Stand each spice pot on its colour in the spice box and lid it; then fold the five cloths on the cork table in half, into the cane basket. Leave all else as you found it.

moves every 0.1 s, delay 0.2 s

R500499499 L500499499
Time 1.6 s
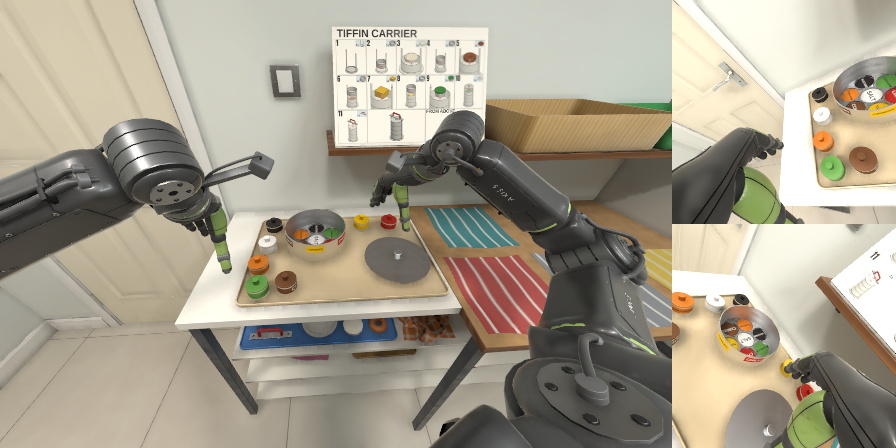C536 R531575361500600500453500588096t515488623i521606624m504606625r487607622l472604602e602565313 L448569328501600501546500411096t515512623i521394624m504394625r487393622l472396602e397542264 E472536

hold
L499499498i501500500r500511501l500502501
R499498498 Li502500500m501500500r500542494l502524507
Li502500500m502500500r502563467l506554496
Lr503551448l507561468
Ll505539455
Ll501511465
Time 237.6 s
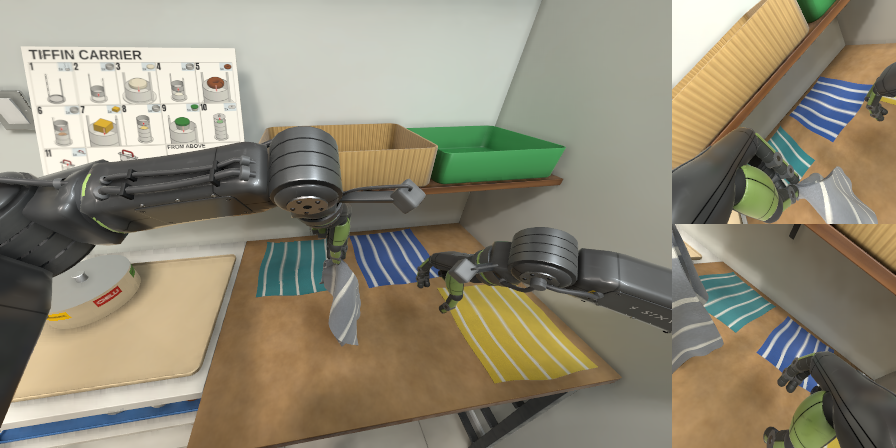C534 R551600326488599496471500596052t515514624i524580625m507580625r490540566l479539559e629559264 L501568326500600502481502402000t517466624i524454624m504458623r490457556l478459551e419534295 E491534

R494500498498500506500t501498500i500502500m500502500 L496498498500509500500
R493500499498500507500 L495499499500510500500
R492501499498499507500t500498500i500502500m500502500 L496498499500511499500
R492501498498499507500 L496498498500511499500
R493501498498499507500t500497500i500502500m500502500 L495499498500510500500
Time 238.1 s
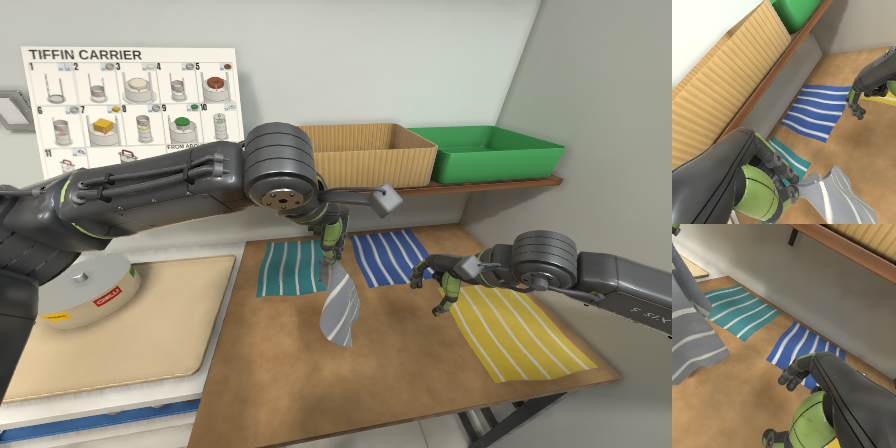C534 R547601326475597492470500595056t515511624i524583625m507583625r490540566l479539559e629559263 L499568326501600502463502407000t517466624i524454624m504458623r490457556l478459551e414537294 E491534

R493501498497499507500 L495498498500510500500
R492502498497500508500t500497500i500502500m500502500 L495498498500511500500
R491502498498500508500 L495498498500512500500
R492501498498499507500t500498500i500503500m500503500 L495498499500511500500e492503497
R492501499498499507500 L496498499500511499500
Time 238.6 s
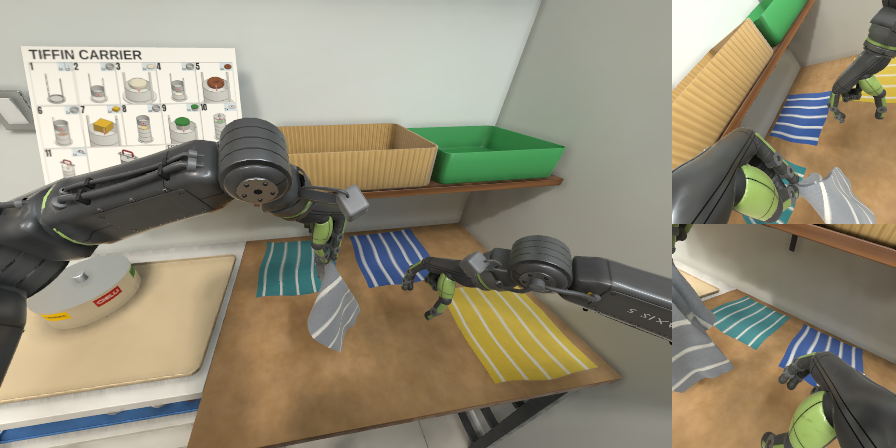C534 R542602325462591487469501595062t515508624i524585625m507585625r490540566l479539559e630559262 L497567325501600502444502417000t516466624i524454624m504458623r490457556l478459551e409541292 E491534

R492501499498500507500t500498500i500502500m500503500 L495498498500511500500
R492501498498500507500 L495499498500511500500
R493501498498499507500t500498500i500502500 L496498498500510500500
R493502498498499507500 L496498499500510500500
R493501499498500507500t500498500i500502500m500502500 L496498499500509500500
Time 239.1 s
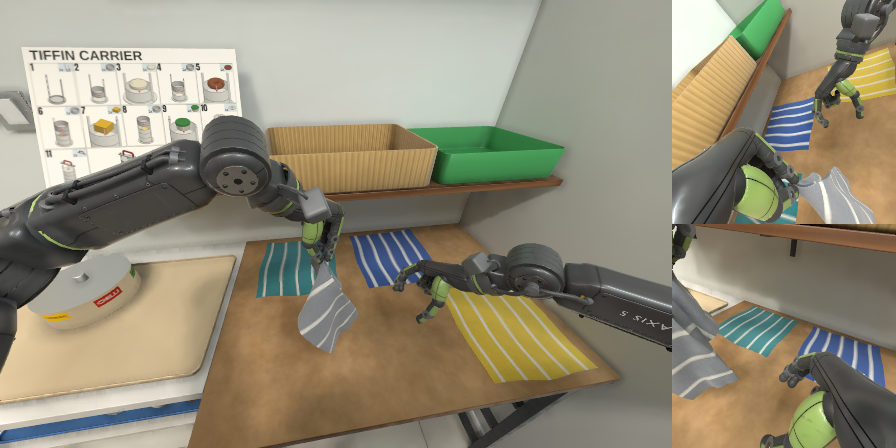C534 R538604324450585482468501595067t515506624i524588625m507588625r490540566l479539559e630560262 L495567325501600501428502430000t516466624i524454624m504458623r490457556l478459551e406544291 E491534

R493501499498500506500 L496499498500509499500
R494501498499499506500t500498500i500502500 L496498498500509499500
R494501498499499505500 L496498498500508500500
R494501499498500505500t500498500m499502500 L496498498500508500500
R494501499498500505500 L496499499500508500500
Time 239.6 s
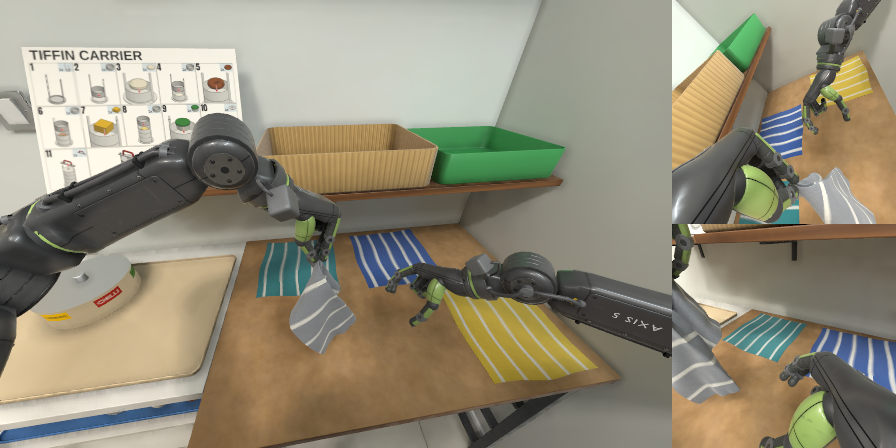C534 R535605324441578479467500594072t515504624i524591625m507590625r490540566l479539559e630560262 L493567325502600501418502443000t516466624i524454624m504458623r490457556l478459551e404547291 E491534

R495501498499500505500t500498500i500502500m500502500 L497499499500507500500
R495500498499500505500 L497498498500507500500
R495500498499500504500 L497498498500507500500
hold
R498499499500500501500
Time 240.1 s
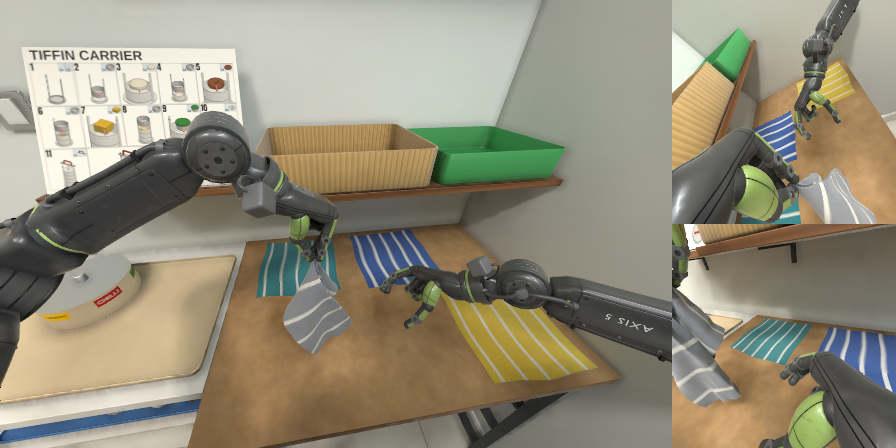C534 R532605323434571477466500594076t515502624i524593625m507592625r490540566l479539559e629561263 L492566324502600501410502456000t516466624i524454624m504458623r490457556l478459551e403549291 E491534

hold
hold
R500499499
hold
hold
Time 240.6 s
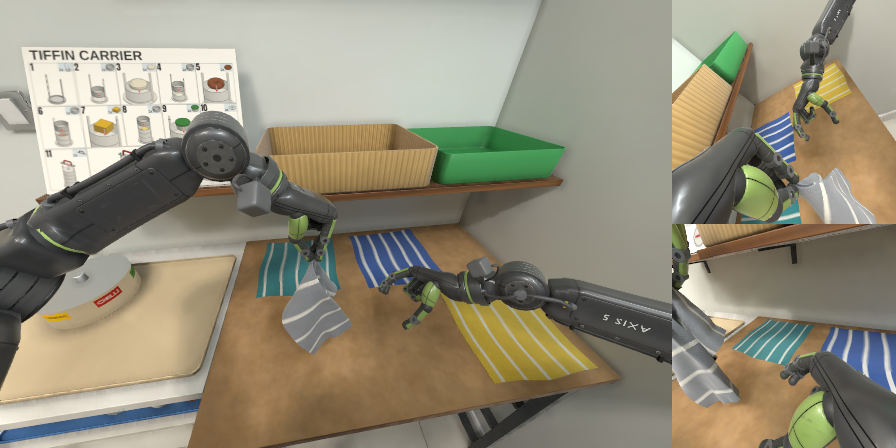C534 R531605323433571476466500594076t515502624i524593625m507592625r490540566l479539559e629561263 L492566324502600501410502456000t516466624i524454624m504458623r490457556l478459551e403549291 E491534

hold
hold
hold
hold
hold
hold
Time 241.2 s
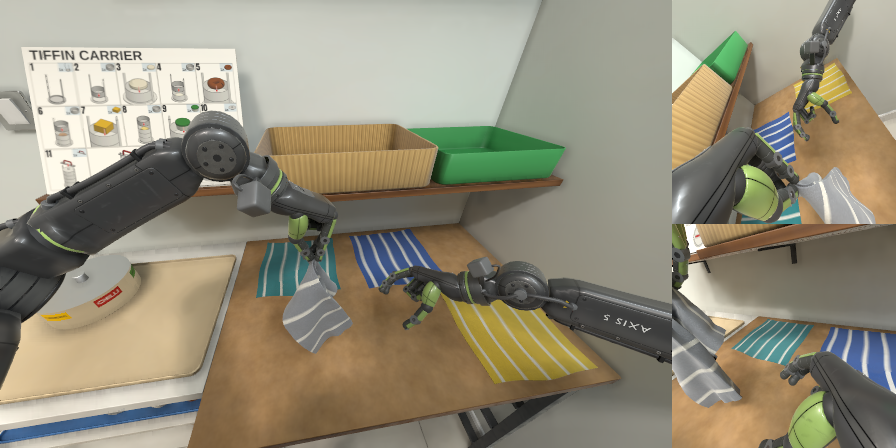C534 R531605323433571477466500594076t515502624i524593625m507592625r490540566l479539559e629561263 L492566324502600501410502456000t516466624i524454624m504458623r490457556l478459551e403549291 E491534

hold
hold
hold
hold
hold
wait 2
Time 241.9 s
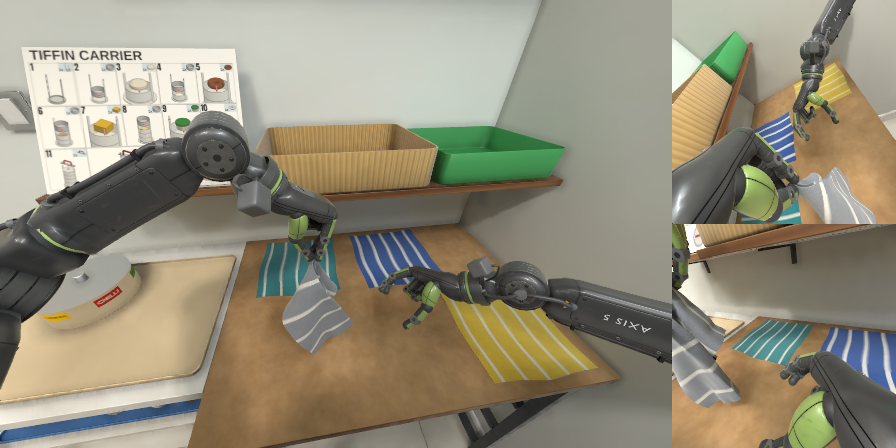C534 R531605323433571477466500594076t515502624i524593625m507592625r490540566l479539559e629561263 L492566324502600501410502456000t516466624i524454624m504458623r490457556l478459551e403549291 E491534

R493499499499500502500t500501500i500498500m500498500
R488499498499501504500t500502500m500499500
R486499498499501504500t500507501i500496501m500497501
R485499498498501505500t500505500i500495500m500495500
R484499498498502506500t500506500i500496500m500497500
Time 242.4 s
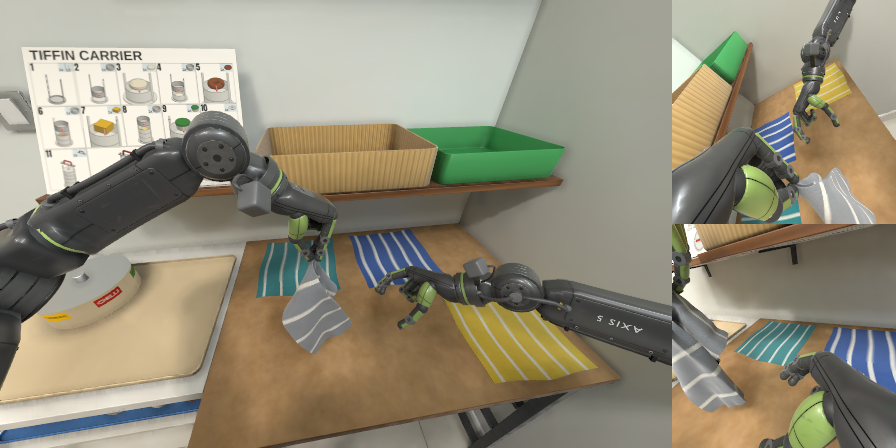C534 R527605323430567476467499595072t515504624i524590625m507591625r490540566l479539559e629563265 L492566324502600501410502456000t516466624i524454624m504458623r490457556l478459551e403549291 E491534

R482499498498502506500i500497500m500496500
R481500497498502506500t500504500i500498500
R481501498498503507500t500509500i500495500m500494500r500501498l500501498
R481502498499503506500t500502500i500499500m500499500r500500501l501500500
R481503496499501505500t500508499i500496500m500496499r500500499l501500499
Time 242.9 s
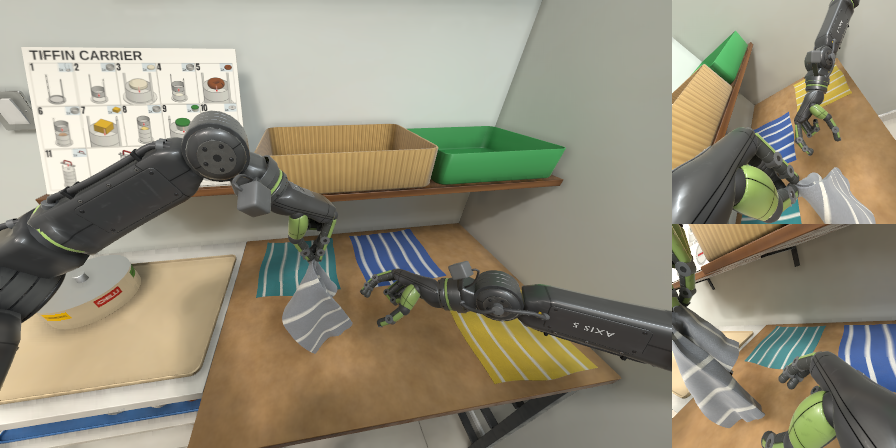C534 R518605323421557476471500596058t515512624i524584625m506585625r490540565l478539559e626566270 L492566324502600501410502456000t516466624i524454624m504458623r490457556l478459551e403549291 E491534

R482504496499501503500t500501500i500498500m500498500r500500501l500500501
R484506496t500506500i500496500m500496500r500500499l500500499
R485507495500500500500t500497500i500498500m500498500r500500501l500500501
R487507495t500498500i500499500m500499500
R488506496t500496500i500499500m500499500
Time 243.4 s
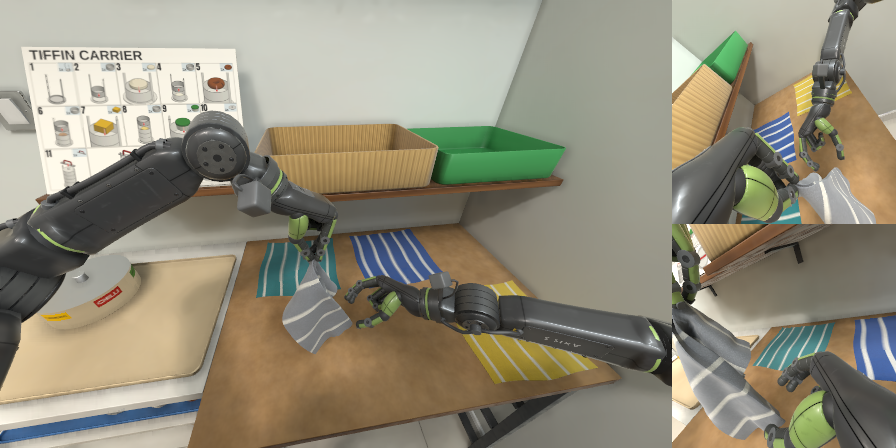C534 R509608321418553477473500596047t515518624i524580625m506580625r490540565l479539559e623573276 L492566324502600501410502456000t516466624i524454624m504458623r490457556l478459551e403549291 E491534

R490506496
R494503497
R498500499
hold
R499499499
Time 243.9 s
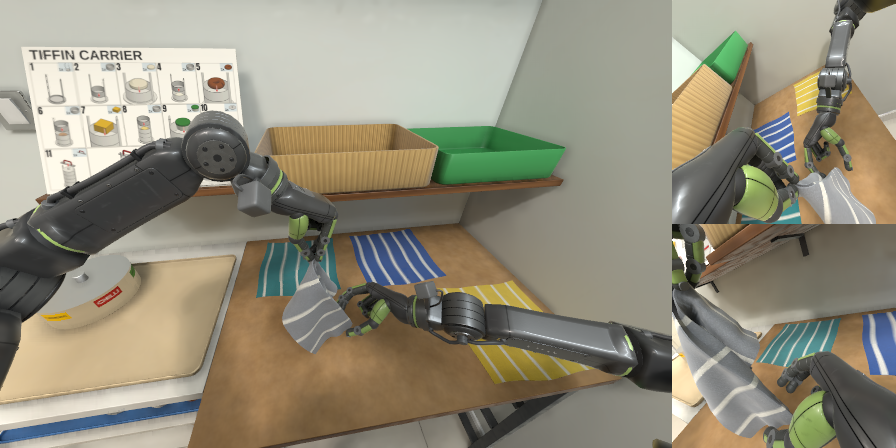C534 R505611320418553477473500596050t515514624i524579625m506579625r490540566l479539560e621578277 L492566324502600501410502456000t516466624i524454624m504458623r490457556l478459551e404549291 E491534

hold
Rt500505500i500495500m500495500
R497499498
R495499498t500505500i500495500m500495500
Rt500504500i500495500m500495500
Rt500504500i500495500m500495500
Ri500495500m500495500
Rt500503500i500495500m500495500
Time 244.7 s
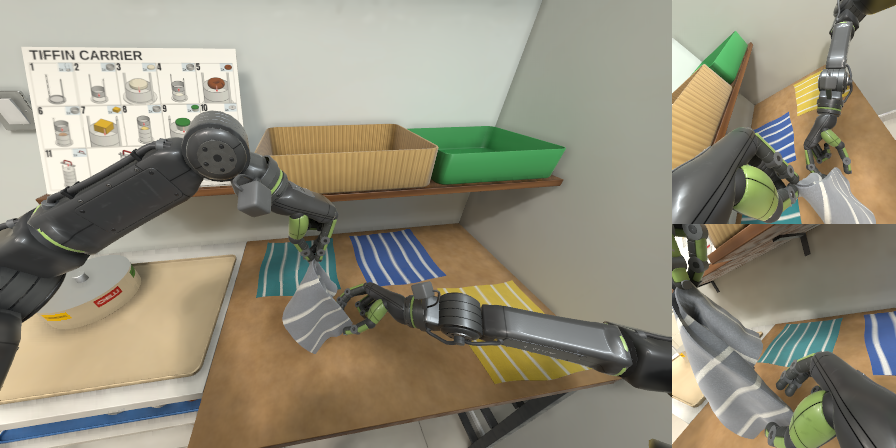C534 R504611319418553477473500596037t515520624i524572625m506572625r490540566l479539560e620579278 L492566324502600501410502456000t516466624i524454624m504458623r490457556l478459551e404549291 E491534

Rt500504500i500495500m500495500
Rt500504500i500495500m500495500
Rt500504500i500495500m500495500
Rt500504500i500495500m500495500
Rt500504500i500495500m500495500
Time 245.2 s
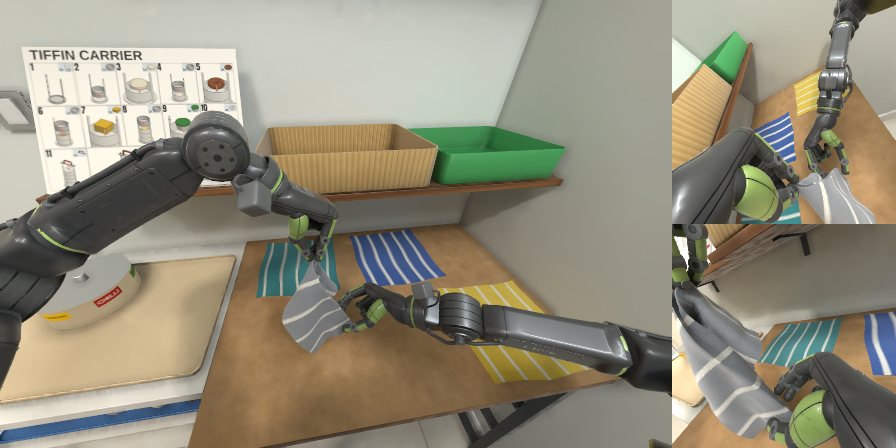C534 R504611319418553477473500596024t515525624i524564625m506564625r490540566l479539560e620579278 L492566324502600501410502456000t516466624i524454624m504458623r490457556l478459551e404549291 E491534

Rt500504500i500495500m500495500
Rt500504500i500495500m500495500
Rt500504500i500494500m500495500
Rt500504500i500494500m500495500
Rt500505500i500494500m500495500
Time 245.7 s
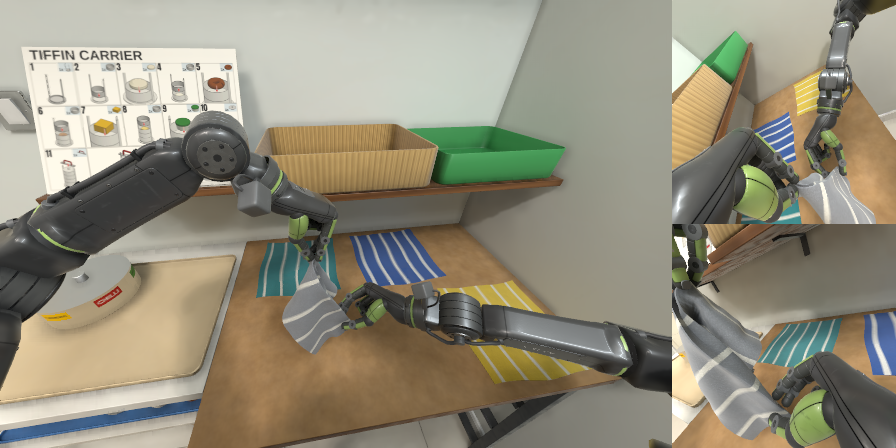C534 R504611319418553477473500596010t515531624i524557626m506556625r490540566l479539560e620579278 L492566324502600501410502456000t516466624i524454624m504458623r490457556l478459551e404549291 E491534

Rt500505500i500494499m500495500
Rt499505500i500494498m500495500
Rt500505500m500495500
Rt500507499
Rt500508498i498498500m499495498
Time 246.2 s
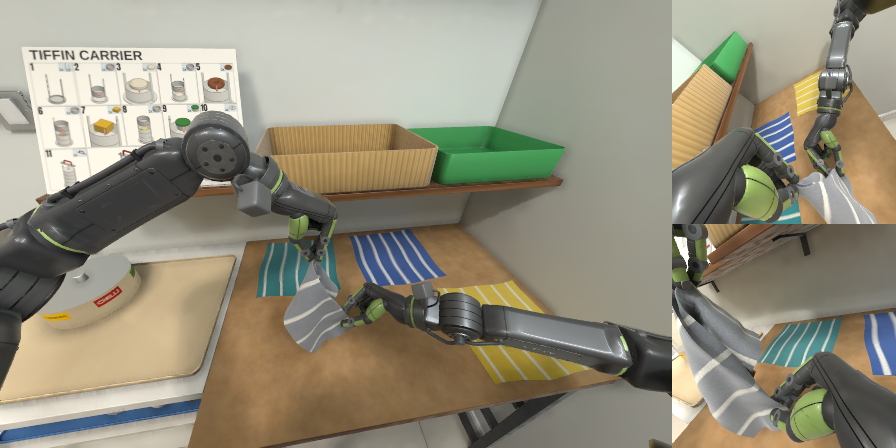C534 R504611319418553477473500596000t515535625i525549625m507551627r490540566l479539560e620579278 L492566324502600501410502456000t516466624i524454624m504458623r490457556l478459551e404549291 E491534

Rt501515495i497494498m499491495r500500498l500500498
Rt502522492i496490496m498488493r500500497
Rt502523491l501500497
Ri497490496r500500497
Rr500500497l501501497
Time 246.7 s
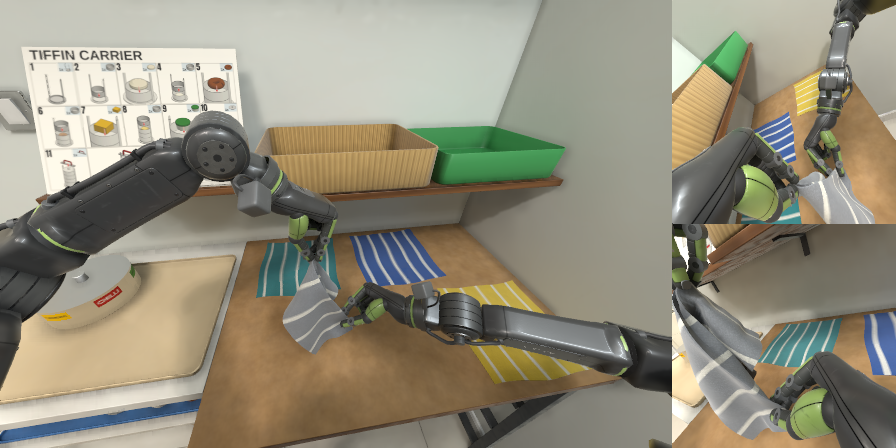C534 R504611319418553477473500596000t515537625i524549625m504548626r490540564l479539558e620579278 L492566324502600501410502456000t516466624i524454624m504458623r490457556l478459551e404549291 E491534

hold
Rr500500497l500500498
Rl500500498
Rr500501497l500500498
Rl500501498e500497502
R501498499501500498500l500501498 L498500498500498500500
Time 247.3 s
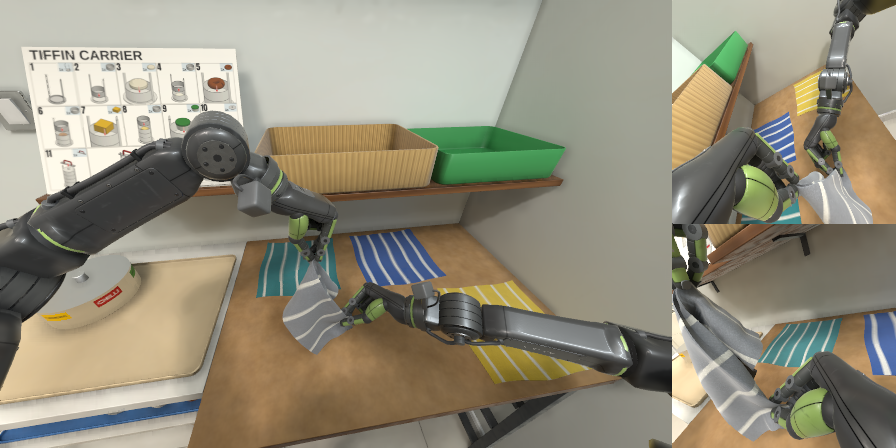C534 R504611319418553477473500596000t515538625i525549625m503546625r490540559l479540553e620579278 L492566324502600501410502456000t516466624i524454624m504458623r490457556l478459551e404549291 E491534

R503497500502500496500r500501498 L497500499500496500500
R504497500502500496500l500501499 L497500499500495500500
R504497500502500496500r499501499 L497501498501495499500
R505496500502500495500r499502499 L497501499501495499500
R506496501502500494500 L497501499501494499500
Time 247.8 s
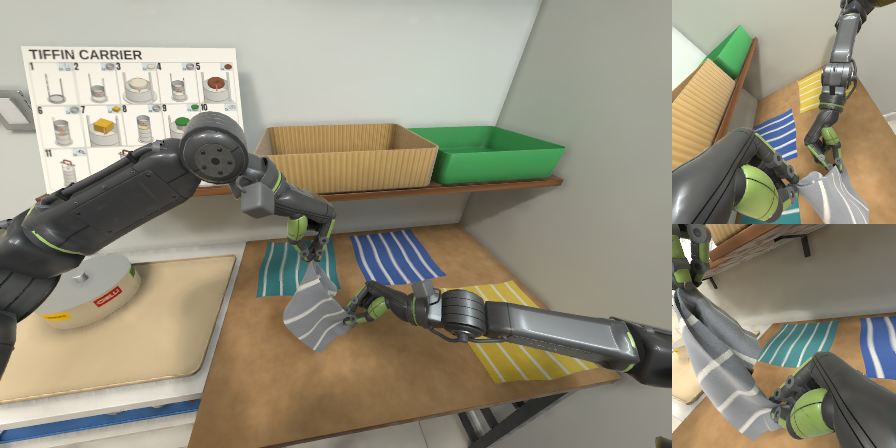C534 R506610320421558478473499596000t515538625i525549625m503546625r490542556l478542551e621576278 L491567324502600502413502450000t516466624i524454624m504458623r490457556l478459551e402549290 E491534

R507495501503501494500 L497501499501493500500
R508494501503501493500 L497501499501492500500
R509492502504500492500 L496502499501491499500e495496496
R509491502504500492500 L496502498501490499500
R510490503504500491500 L495502499501490500500
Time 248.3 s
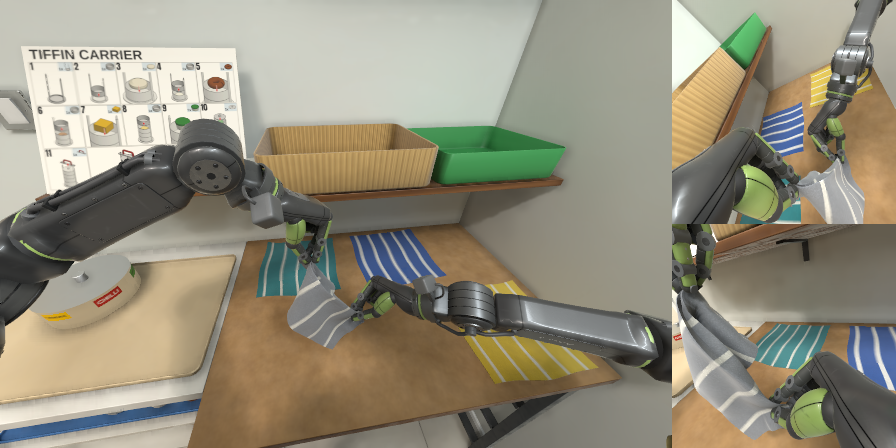C534 R511608322430570483473496596000t516538625i525549625m503546625r490543556l478542551e622572277 L489569325503600504423504437000t516466624i524454624m504458623r490457556l478459551e400548288 E491534

R512488503504500490500 L495502499501489500500
R513486503504501490500 L495503499501488499500
R512484503504501489500 L495503499502488499500
R512482504505500489500 L495503499502488499500
R511481504505500489500 L495503499502487499500
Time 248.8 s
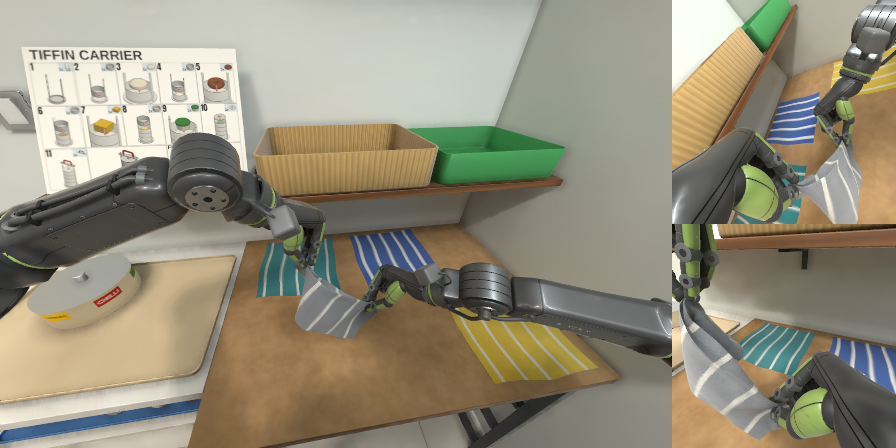C534 R518602324443582489474494596000t516538625i525549625m503546625r490543556l478542551e623567277 L487570325503600506436507423000t516466624i524454624m504458623r490457556l478459551e398546287 E491534

R510480504505500489500 L495503499501487499500
R508479504505500489500 L495503499501487500500
R507478504505501489500 L495503499502487500500
R506479503505501489500 L495503499502488499500
R503480503504500489500 L495503499501488499500
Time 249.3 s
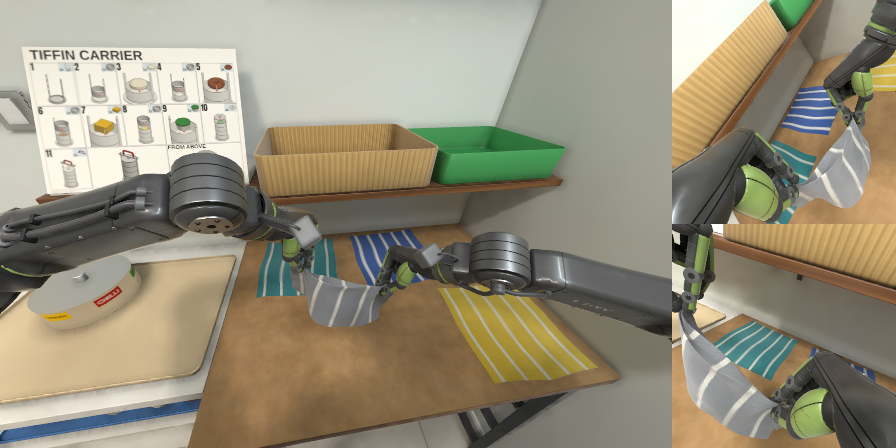C534 R525592327462592498473490596000t516538625i525549625m503546625r490543556l478542551e622562280 L485573325502600509457510410000t516466624i524454624m504458623r490457556l478459551e399545287 E491534

R501481503504500490500 L495503498501489500500
R501483502504500491500e491489514 L495502499501489500500e503494501
R500485502504501492500 L496502499501490499500
R499486501503501492500 L497501498501491499500
R498488501503500493500 L497501499501492500500
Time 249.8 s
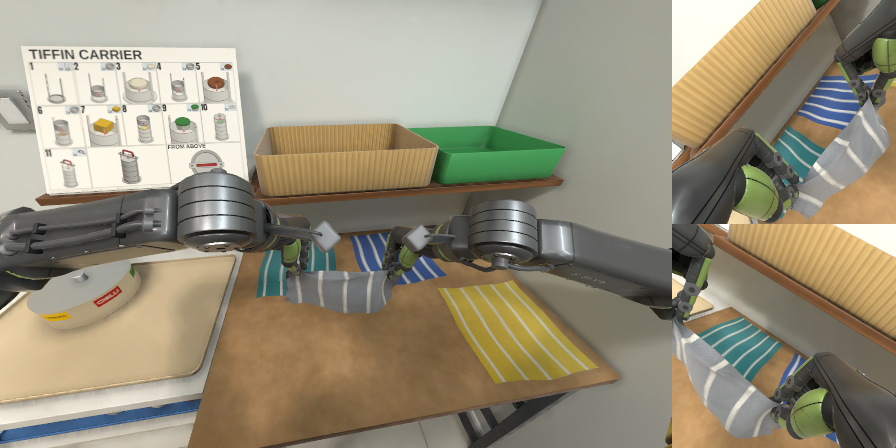C534 R527583330479598506471488595000t516538625i525549625m503546625r490543556l478542551e617557287 L483574325502599512477512403000t516466624i524454624m504458623r490457556l478459551e400543287 E491534

R498489501503500494500 L497502500501493500500
R499491500502500494500 L497502499501494500500
R498492500502500495500 L497501498501494500500
R498493500502500495500 L497500499501495500500
R498493500502500495500 L498500499500495500500
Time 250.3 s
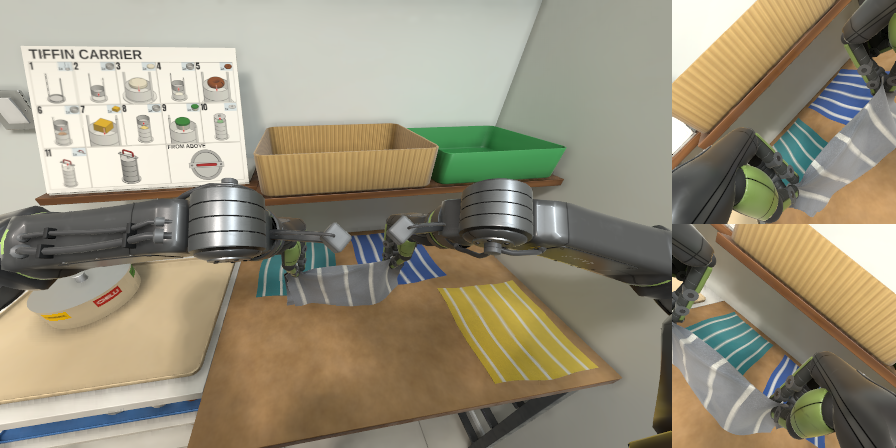C534 R527578331490599511470487594000t516538625i525549625m503546625r490543556l478542551e613554293 L482576325501599514491514401000t516466624i524454624m504458623r490457556l478459551e402543289 E491534

R498494500502500496500 L498501499500496500500
R498496499
hold
hold
hold
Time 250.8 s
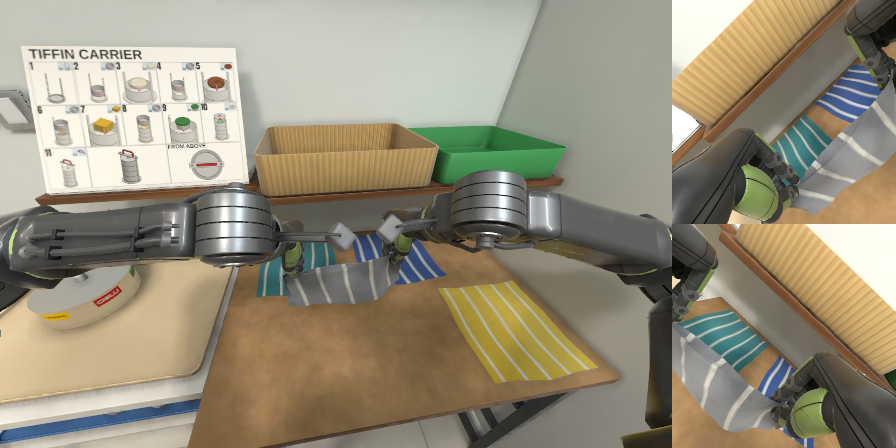C534 R527576331496599513469486594000t516538625i525549625m503546625r490543556l478542551e610552295 L481576325500599514496514401000t516466624i524454624m504458623r490457556l478459551e403542289 E491534

hold
hold
R500499499 L500499498
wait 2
L499499499
hold
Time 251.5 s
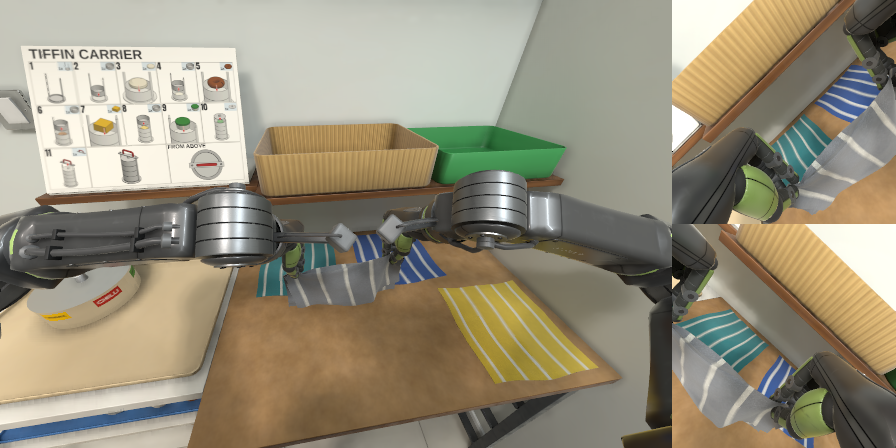C534 R527576331496599513469486594000t516538625i525549625m503546625r490543556l478542551e610552295 L481576325500599514496514401000t516466624i524454624m504458623r490457556l478459551e403542289 E491534

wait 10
R499495499e500496500 L499496499e499496500
R499489499e500490500 L499490499e499490500
R499483499e500483500 L499483499e500483500
R499478499e500479500 L500478498e500479500
R499472499e499476501 L500472499e500476499
R500475498e499479501 L499474499e500479499
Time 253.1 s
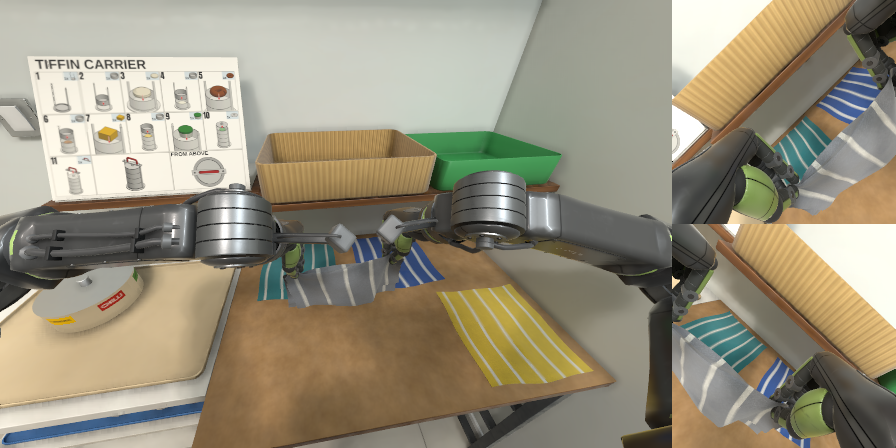C535 R527576331496599513469486594000t516538625i525549625m503546625r490543556l478542551e610552295 L481576325500599514496514401000t516466624i524454624m504458623r490457556l478459551e403542289 E491534

R500480498e500482500 L499479498e500482500
R499481499e500482500 L499481499e500482500
R499481499e499482501 L499482499e500482500
R499479499e499481501 L499480499e500481500
R499479499e500480500 L499479499e500481500
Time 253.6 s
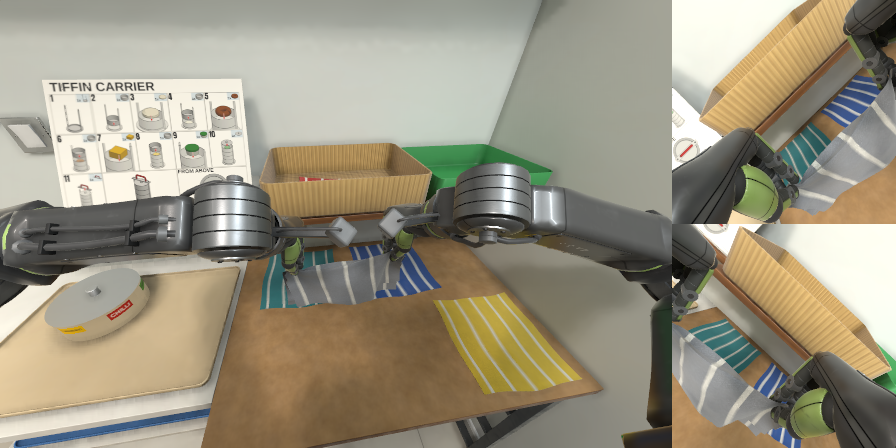C535 R527574331496599513469486594000t516538625i525549625m503546625r490543556l478542551e610551295 L481574325500599514496514401000t516466624i524454624m504458623r490457556l478459551e403541289 E491534

R499480498e500481500 L500480498e500481500
R500482498e500483500 L500482498e500483500
R500483499e500484500 L499483499e499484500
R499482499e500483501 L499482499e499483500
R499483499e500482500 L499484499e499483500
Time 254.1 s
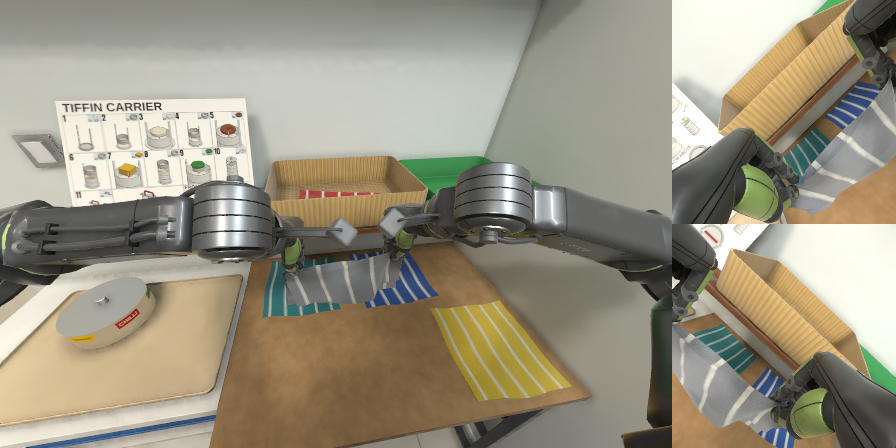C535 R527575331496599513469486594000t516538625i525549625m503546625r490543556l478542551e610551295 L481574325500599514496514401000t516466624i524454624m504458623r490457556l478459551e403541289 E491534

R499489498e501487500 L499490498e499488501
L499496498
hold
hold
hold
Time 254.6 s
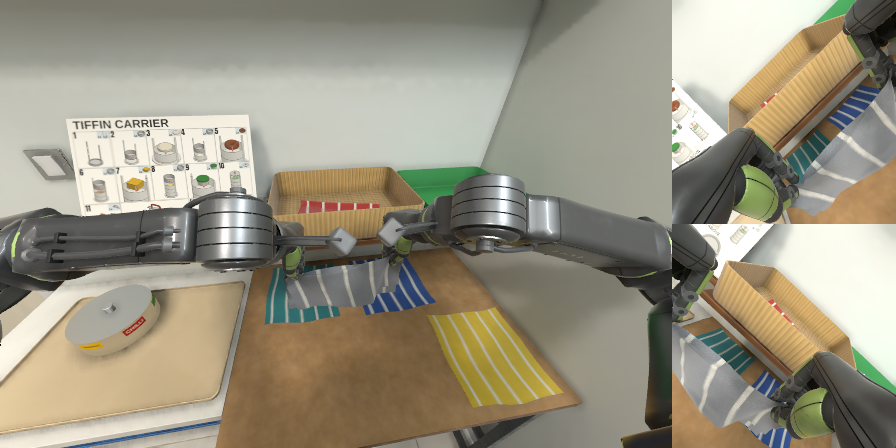C535 R527577331496599513469486594000t516538625i525549625m503546625r490543556l478542551e611553295 L481577325500599514496514401000t516466624i524454624m504458623r490457556l478459551e403543289 E491534

hold
hold
hold
hold
hold
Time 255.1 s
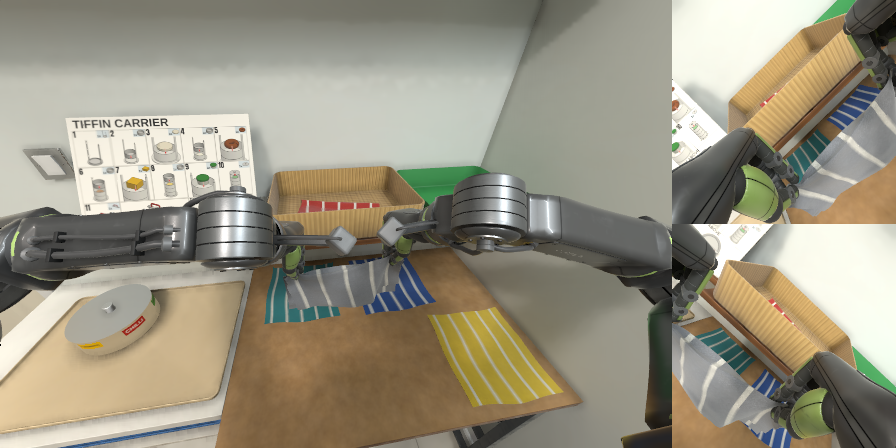C535 R527577331496599513469486594000t516538625i525549625m503546625r490543556l478542551e611552295 L481577325500599514496514401000t516466624i524454624m504458623r490457556l478459551e403543289 E491534

hold
R499491499502501501500 L499491499502499499500
R500483500503501501500 L498483499504499499500
R500479499504500501500 L498480499504499500500
R499479499504500501500 L498479499504499500500
R500480500504501501500 L499479500505499499500
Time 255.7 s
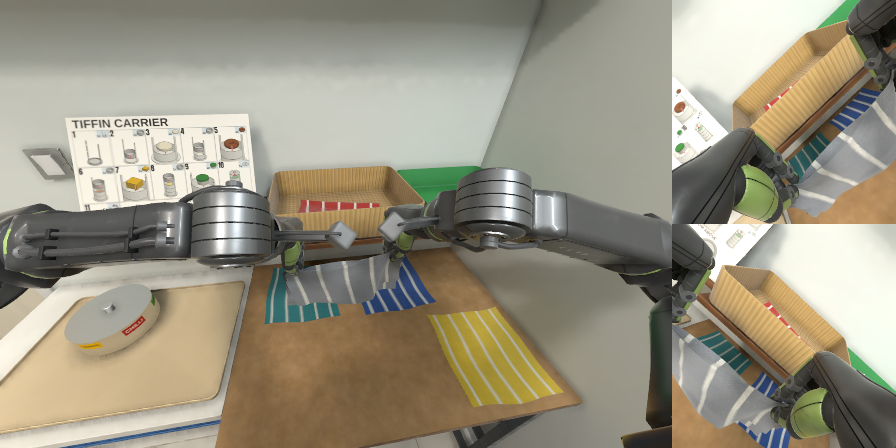C535 R527572331495599516470483594000t516538625i525549625m503546625r490543556l478542551e610551295 L481573325501599517497517402000t516466624i524454624m504458623r490457556l478459551e403540288 E491534

R501480501504501501500 L499479501505499499500
R501478502504501501500 L499479502504500500500
R501477503504500501500 L500479502504500500500
R502477504504500501500 L501478504504499500500
R504477506503500501500 L502477506503500500500e505487497
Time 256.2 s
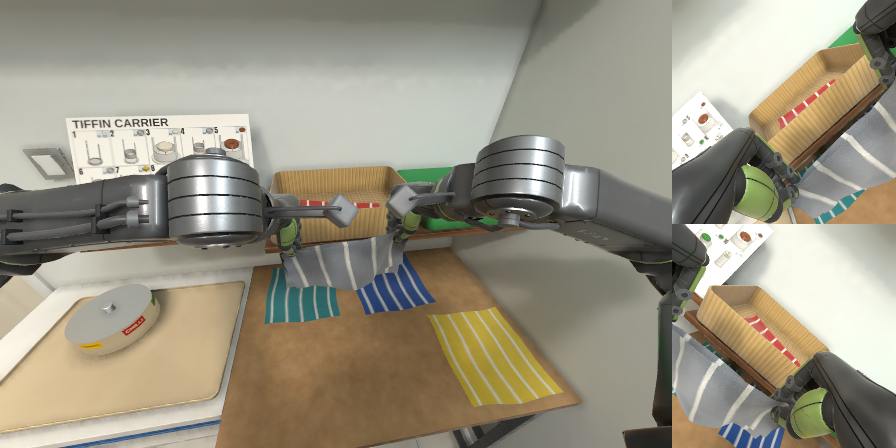C535 R527561333493597524472475593000t516538625i525549625m503546625r490543556l478542551e610547295 L481561327501597525498525403000t516466624i524454624m504458623r490457556l478459551e404535287 E491534

R505477507503500501500 L504476508503500500500
R505476508503500501500 L504476508503500500500
R505475509503500501500 L504476509503500500500
R505475510503500501500e499491498 L504475510503500500500
R505474510503500501500 L505474510503500499500
